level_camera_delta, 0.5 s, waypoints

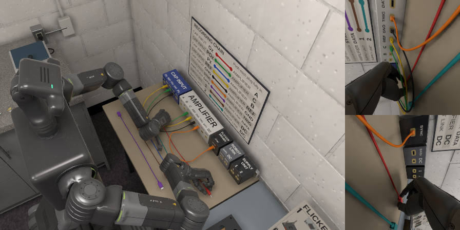R 151 1197 490, 39 71 -59, 86 -7 50, 4, tips 12 33 124, 15 60 125, 6 43 74, -10 41 66, -21 39 59. L -68 1197 875, -30 70 65, -87 7 -48, 3, tips 12 -33 124, 16 -59 126, 6 -43 74, -10 -40 66, -21 -39 59. Base. Camera 1209, 0 80 60, 100 0 0

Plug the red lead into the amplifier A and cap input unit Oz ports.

R496481497500495500497t503508498i501491498m500500499r500500499l500500500 L494481498499505500497t503489497i503514496m500500498r500500498l500500498 B500500500
